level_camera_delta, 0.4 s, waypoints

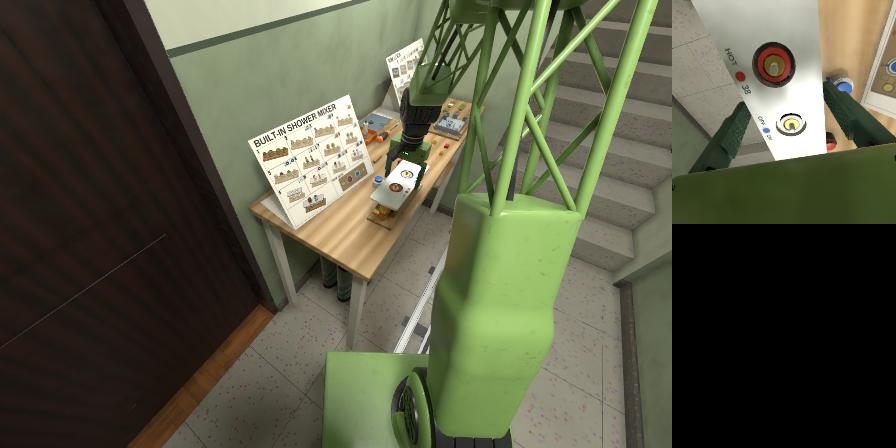R 219 536 661, 0 100 0, -82 0 57, 95. Camera 641, 0 75 66, 100 0 0

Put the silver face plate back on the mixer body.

R500510500500500500490
